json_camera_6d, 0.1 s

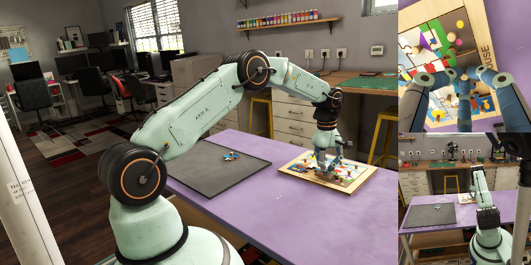R 444 123 1000, 14 93 33, -98 7 20, 8, tips 0 -12 147, 10 6 147, -11 6 146. Base. Camera 1379, -13 -93 -34
{"arm": {"position": [0.444, 0.123, 1.000], "rotation": [-0.165, 0.354, -0.921, -0.977, 0.072, 0.203], "gripper": 0.008, "thumb": [0.000, -0.012, 0.147], "index": [0.010, 0.006, 0.147], "middle": [-0.011, 0.006, 0.146]}, "base": [0.000, 0.000, 0.000]}

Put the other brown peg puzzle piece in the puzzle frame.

{"arm": {"position": [0.443, 0.125, 1.001], "rotation": [-0.158, 0.338, -0.928, -0.975, 0.096, 0.202], "gripper": 0.000, "thumb": [0.000, -0.007, 0.144], "index": [0.003, 0.001, 0.143], "middle": [-0.005, 0.002, 0.143]}, "base": [0.000, 0.000, 0.000]}
